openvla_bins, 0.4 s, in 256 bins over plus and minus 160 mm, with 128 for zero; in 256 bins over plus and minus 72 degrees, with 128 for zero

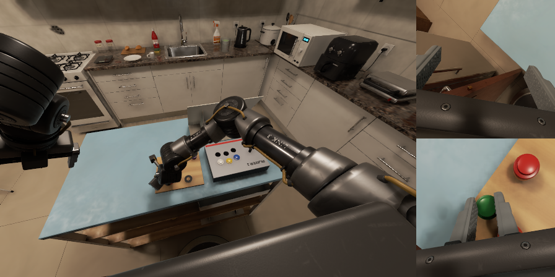R -239 192 672, -48 32 82, 52 -65 56, 23. L -417 70 337, -62 58 53, 62 -5 78, 110. Base. Camera 681, 0 -66 -75

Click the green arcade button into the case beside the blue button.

141 88 91 128 130 130 0 128 128 128 128 128 128 255 128 128 128
